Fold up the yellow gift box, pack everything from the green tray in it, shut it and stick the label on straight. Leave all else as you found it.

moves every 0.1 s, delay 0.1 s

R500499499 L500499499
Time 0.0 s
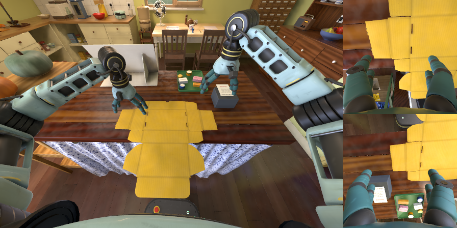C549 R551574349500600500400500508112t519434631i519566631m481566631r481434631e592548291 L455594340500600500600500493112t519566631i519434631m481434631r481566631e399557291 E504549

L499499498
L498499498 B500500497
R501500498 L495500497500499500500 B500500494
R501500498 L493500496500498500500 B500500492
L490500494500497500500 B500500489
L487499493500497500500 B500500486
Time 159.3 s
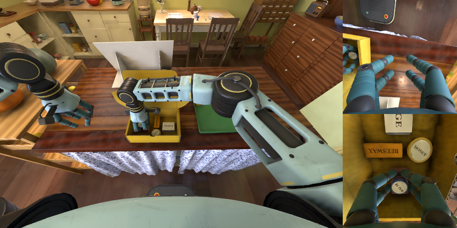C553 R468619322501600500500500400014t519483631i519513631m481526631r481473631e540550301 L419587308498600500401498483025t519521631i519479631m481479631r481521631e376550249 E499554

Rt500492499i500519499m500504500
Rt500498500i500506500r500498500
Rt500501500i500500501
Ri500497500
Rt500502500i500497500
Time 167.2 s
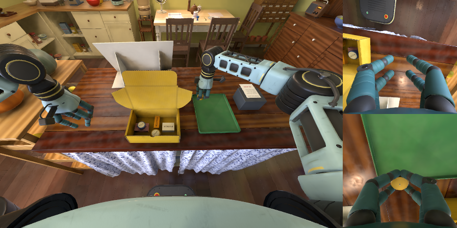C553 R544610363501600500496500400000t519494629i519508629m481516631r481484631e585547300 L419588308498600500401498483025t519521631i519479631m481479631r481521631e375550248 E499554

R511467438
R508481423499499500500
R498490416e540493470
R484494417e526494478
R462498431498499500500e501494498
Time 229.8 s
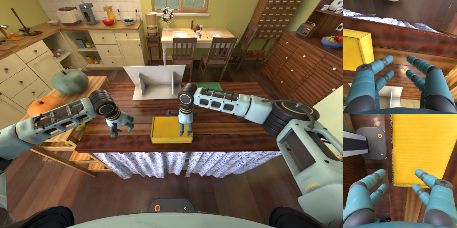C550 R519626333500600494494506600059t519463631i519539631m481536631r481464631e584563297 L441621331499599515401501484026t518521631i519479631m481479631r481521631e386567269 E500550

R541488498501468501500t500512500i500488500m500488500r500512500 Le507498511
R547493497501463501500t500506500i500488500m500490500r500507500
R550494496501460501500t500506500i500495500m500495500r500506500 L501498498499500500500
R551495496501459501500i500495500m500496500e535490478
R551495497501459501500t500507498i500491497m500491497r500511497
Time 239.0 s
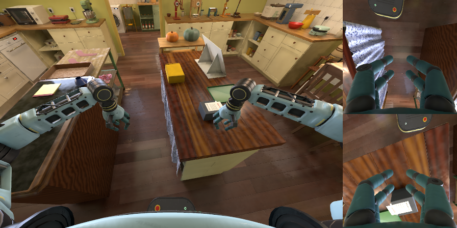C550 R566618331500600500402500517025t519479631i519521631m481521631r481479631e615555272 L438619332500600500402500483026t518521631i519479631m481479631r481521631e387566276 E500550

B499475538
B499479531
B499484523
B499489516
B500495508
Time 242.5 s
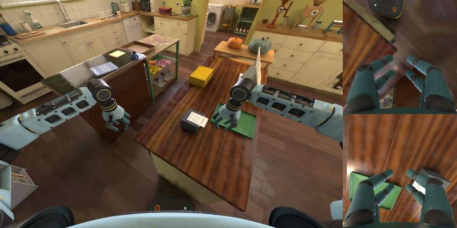C550 R565618331500600500401500517025t519479631i519521631m481521631r481479631e615555274 L438618331500600500402500483026t518521631i519479631m481479631r481521631e387566274 E500550

hold
hold
hold
E499500
E486499
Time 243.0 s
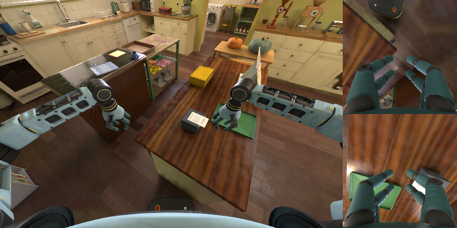C550 R566618331500600500401500517025t519479631i519521631m481521631r481479631e616555274 L438618331500600500402500483026t518521631i519479631m481479631r481521631e388566274 E500550

E461496
E436493
E427492
E442494
hold
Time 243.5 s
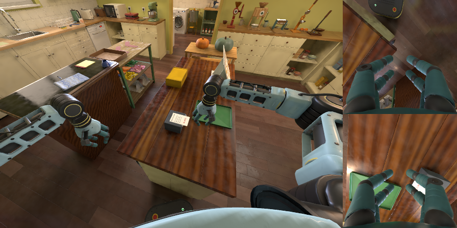C548 R539619344500600500400500492025t519479631i519521631m481521631r481479631e602556301 L415619312500600500409500458026t518521631i519479631m481479631r481521631e381566244 E486548

hold
hold
hold
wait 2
R500500499500501502500
R501502502500503512500
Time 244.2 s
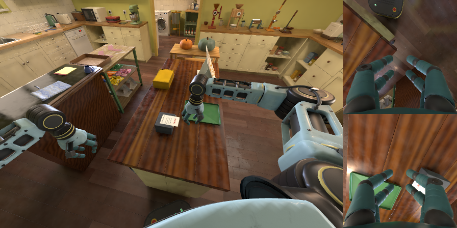C548 R529619346500600500401500484025t519479631i519521631m481521631r481479631e596556308 L409619305500600500413500451026t518521631i519479631m481479631r481521631e380566234 E481548

R501505506501507523500
R502507509501509531500
R502508510501510535500
R502508510502510536500
R502509510502511536500
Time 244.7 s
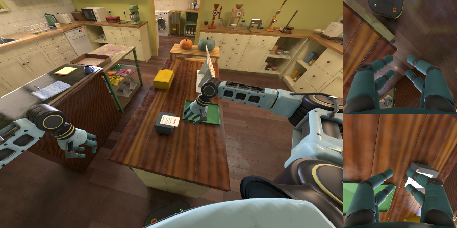C548 R528621349468595501405469493026t519479631i519521631m481521631r481479631e605558300 L409619305500600500413500451026t518521631i519479631m481479631r481521631e380566234 E481548

R501509510502511536500
R501510510502511536500
R501513510502510535500
R500515511502510535500
R499518510503509532500e495531496
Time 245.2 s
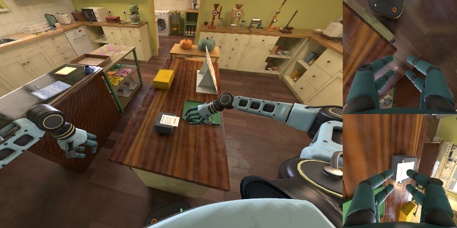C548 R527624353428569510431428504026t519479631i519521631m481521631r481479631e612561291 L409619305500600500413500451026t518521631i519479631m481479631r481521631e380566234 E481548

R496520509503508529500e491547491
R495524506504506528500e484564485
R494534505505504529500e469579482
R495539503505504528500e457577484
R496531500503503519500
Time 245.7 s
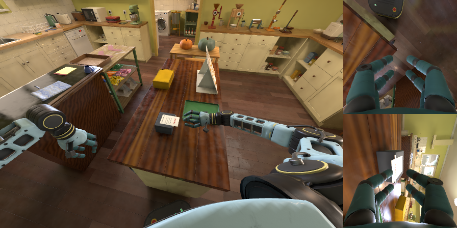C548 R524633358405526520475403505026t519479631i519521631m481521631r481479631e606582287 L409619305500600500413500451026t518521631i519479631m481479631r481521631e380566234 E481548

R497516498502502510500
hold
hold
R500500498
R497500499
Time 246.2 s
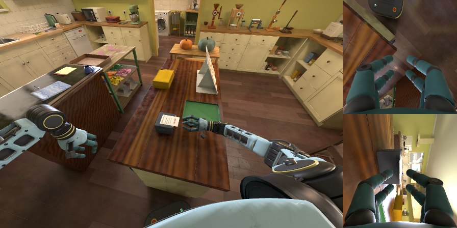C548 R523641358403508522492400502026t519479631i519521631m481521631r481479631e598595284 L409619305500600500413500451026t518521631i519479631m481479631r481521631e380566234 E481548

R488501501
R479501504e486511502
R473501505e481515502
R474501505e481514502
R483500503e487508502
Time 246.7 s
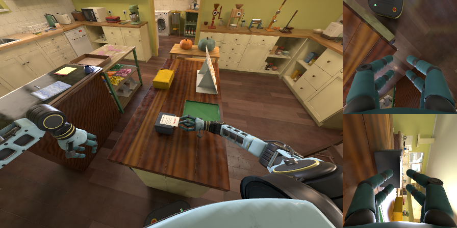C548 R517642360403508522492400502026t519479631i519521631m481521631r481479631e594598285 L409619305500600500413500451026t518521631i519479631m481479631r481521631e380566234 E481548

R492500500
hold
Rt500505500i500495500m500495500r500505500
hold
Rt500505500r500505500
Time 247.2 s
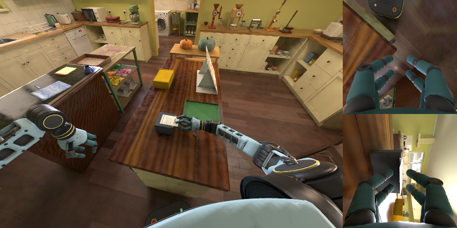C548 R513642360403508523492400502024t519480631i519520631m481521631r481480631e591600285 L409619305500600500413500451026t518521631i519479631m481479631r481521631e380566234 E481548

Rt500505500i500495500m500495500r500505500
Rt500505500i500495500m500495500r500505500
Rt500505500r500505500
Rt500505500i500495500m500495500r500505500
Rt500505500i500495500m500495500r500505500
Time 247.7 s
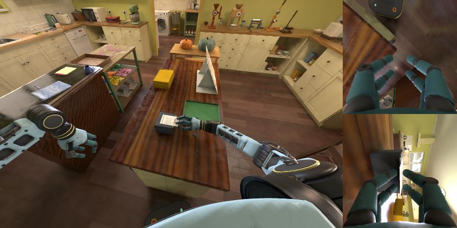C548 R513642361403508523492400502009t519488631i519513631m481513631r481487631e591600285 L409619305500600500413500451026t518521631i519479631m481479631r481521631e380566234 E481548

Rt500505500i500495500r500505500
Rt500505500i500495500m500495500r500505500
Ri500495500m500495500r500505500
Rt500502499i500497499m500498499r500503499
Rt500511494i500483491m500484491r500517491
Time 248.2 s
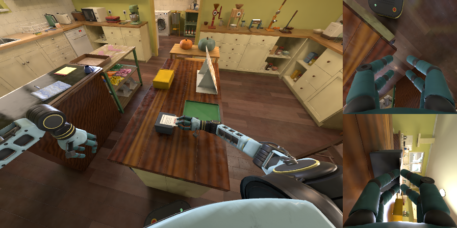C548 R513642361403508523492400502000t519494632i519508632m481508631r481493632e591600285 L409619305500600500413500451026t518521631i519479631m481479631r481521631e380566234 E481548

Rt500520487i500470480m500471480r500529480
Rt500524484i500465473m500465474r500535473
Rm500466475r500534474
R501498499499500498500r500533475
R501493499498500493500i500467475r500532475e510493500
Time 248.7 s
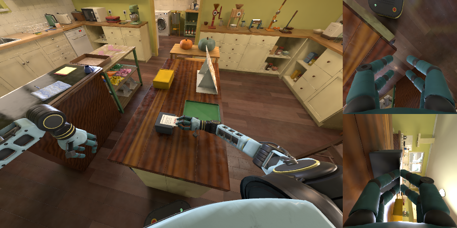C548 R513642361403508523492400502000t519496630i519506630m481506630r481496630e591600285 L409619305500600500413500451026t518521631i519479631m481479631r481521631e380566234 E481548

R502487499497500488500t500522486e518486500
R502482499497500486500e521483500
R503479498497500487500e521480502
R504478498498500488500e519478504
R503475498498500490500
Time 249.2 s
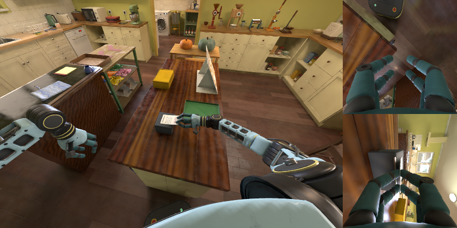C548 R513637361405524522477403506000t519496630i519506630m481506630r481496630e598595285 L409619305500600500413500451026t518521631i519479631m481479631r481521631e380566234 E481548

R503471499499500493500
R503466499
R503463498
R503465498500499500500
R502476498
